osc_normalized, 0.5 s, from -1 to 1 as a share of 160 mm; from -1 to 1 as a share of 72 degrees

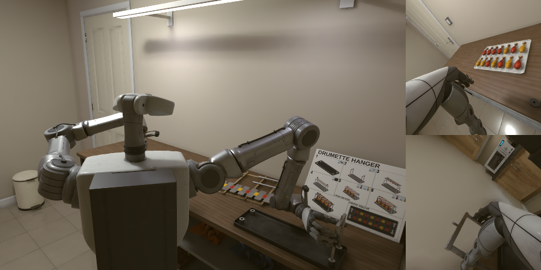R -72 -686 126, -81 -59 1, -59 81 0, 94, tips 9 -6 134, 25 105 136, 7 104 136, -11 105 132. L 572 -27 197, 0 0 -100, -100 0 0, 104, tips 9 10 133, 25 -112 135, 6 -113 135, -11 -113 131. Base. Camera -741 -25 691, 94 -23 -27, -23 -97 2

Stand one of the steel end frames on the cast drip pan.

[-0.001, -0.003, -0.066, 0.000, 0.000, 0.000, -0.53, 0.000, 0.000, 0.000, 0.000, 0.000, 0.000, 0.000, 0.000, 0.000, 0.000, 0.000, 0.000, 0.000, 0.000, 0.000, 0.000, 0.000, 0.000, -1.00, 0.000, 0.000, 0.000, 0.000, 0.000, 0.000, 0.000, 0.000, 0.000, 0.000, 0.000, 0.000, 0.000, 0.000, 0.000]
